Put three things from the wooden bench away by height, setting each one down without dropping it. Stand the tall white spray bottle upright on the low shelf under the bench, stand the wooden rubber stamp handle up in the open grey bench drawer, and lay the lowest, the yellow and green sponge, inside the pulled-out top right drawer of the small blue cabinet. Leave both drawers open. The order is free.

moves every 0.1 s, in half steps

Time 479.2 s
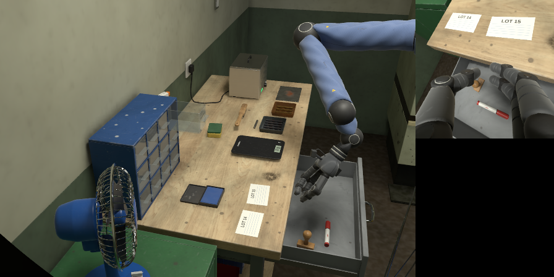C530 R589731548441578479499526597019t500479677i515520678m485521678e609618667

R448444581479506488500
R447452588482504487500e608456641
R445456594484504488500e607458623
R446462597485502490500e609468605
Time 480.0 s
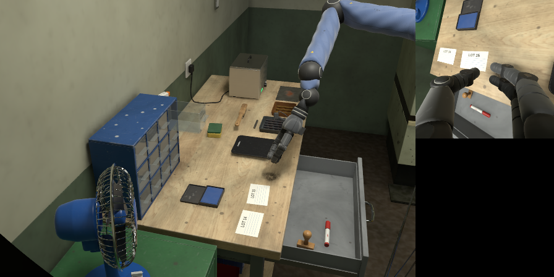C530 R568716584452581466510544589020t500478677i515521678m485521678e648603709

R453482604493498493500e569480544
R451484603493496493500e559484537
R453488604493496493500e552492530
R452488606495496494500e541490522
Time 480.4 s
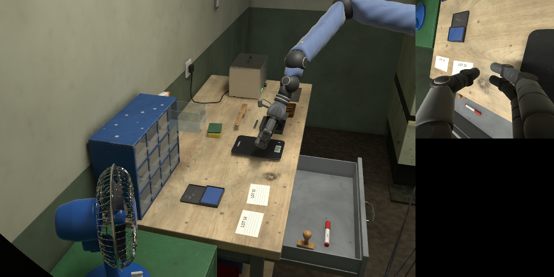C530 R557713609458581460511549587020t500478677i515521678m485521678e661598717

R457496605497496493500e535498520
R453486604496496495500e525492513
R456494604496496495500e516492509
R457498605496494495500
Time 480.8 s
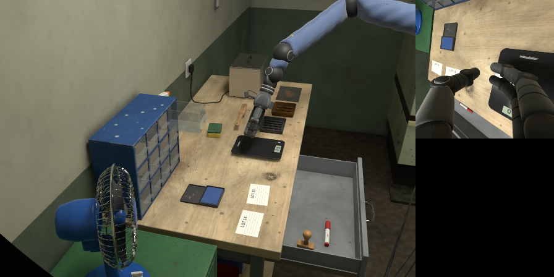C530 R549712629462581456510551585020t500478677i515521678m485521678e666597720

R456494604496494495500
R457498605499494494500
R456498604499494494500
R457498605498494496500
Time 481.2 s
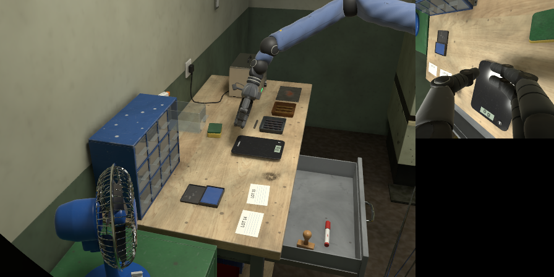C530 R538712654468582452508553584020t500478677i515521678m485521678e665596719

R458502603500492497500
R459502606500492497500
R457502605500492497500
R458504603500492497500
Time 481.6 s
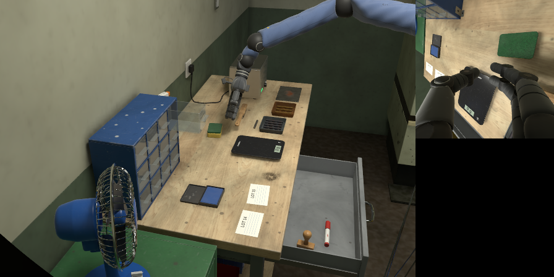C530 R530713677473581448504555584020t500478677i515521678m485521678e658596715

R461504600501492496500
R462506595501494496500
R464508585501494498500
R467512574501494498500
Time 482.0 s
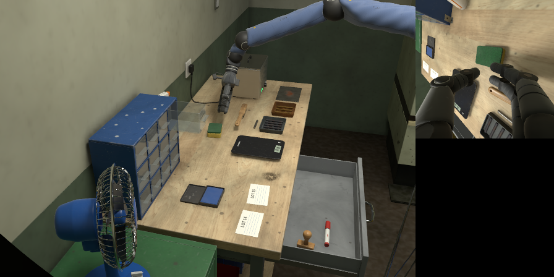C530 R522716697478581446501556583020t500478677i515521678m485521678e644599706

R469516564501494498500
R474520540
R481524516503498500500
R492518501
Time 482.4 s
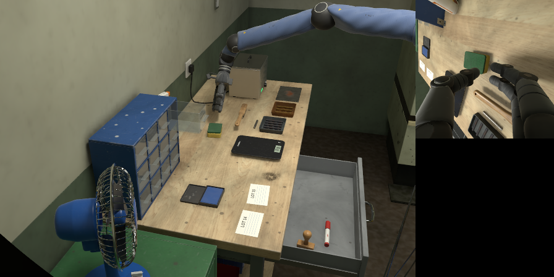C530 R516720708481581445498556583020t500478677i515521678m485521678e631606695

R498508496
hold
hold
R503498495
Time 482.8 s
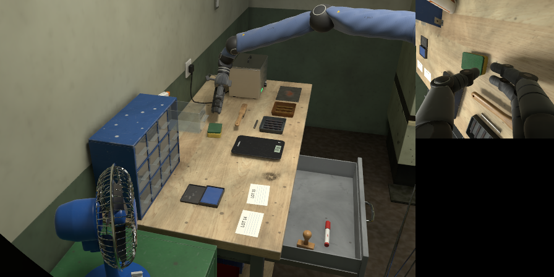C530 R515721707481582446498555583020t500478677i515521678m485521678e630607694

R504508488
R504518481500502500500
R505526476
R505524476500502500500
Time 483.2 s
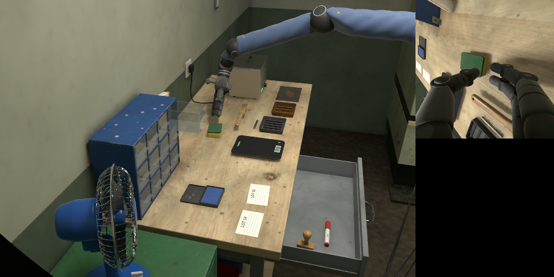C530 R515724705481582446499555583020t500478677i515521678m485521678e631609695

R505524476500502500500
R502524477
R500524476500502500500
R497524476
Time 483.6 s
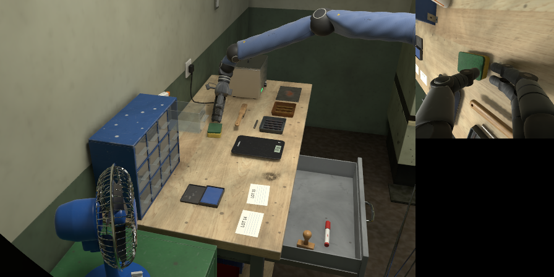C530 R515731700480582446500555583020t500478677i515521678m485521678e631612695

R498522479
R498518482
R499510487
Rt500499500
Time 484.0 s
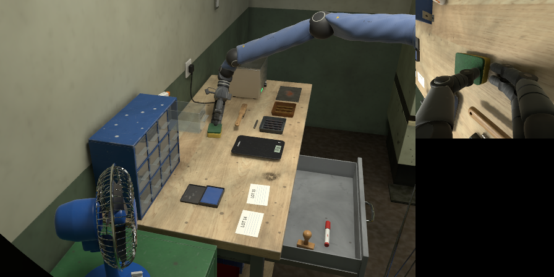C530 R514735698480582446500555583020t500478677i515521678m485521678e630615693

R503500495
hold
Rt500503501i500496500m500497501
Rt500504501i500495500m500496501
R502500494t500504500i500495500m500496500
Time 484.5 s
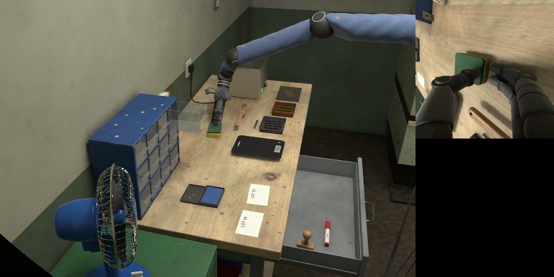C530 R514735697480582446500555583015t500480677i515518678m485518678e630615693

Rt500506500i500495500m500494500
Rt500506500i500495500m500494500
Ri500495500m500495500
Ri500495500m500494500
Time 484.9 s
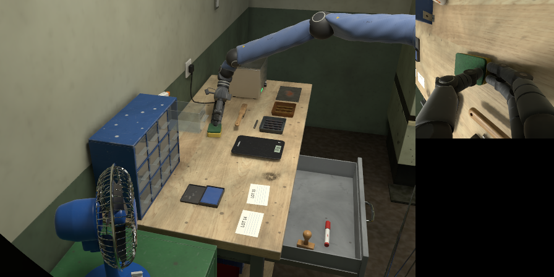C530 R514735697480581446500556583005t500485677i515513678m485513679e630615693

Rt500500499i500494500m500494500
Ri500494499m500493499
Ri500494499m500492499
Ri500497500m500496499
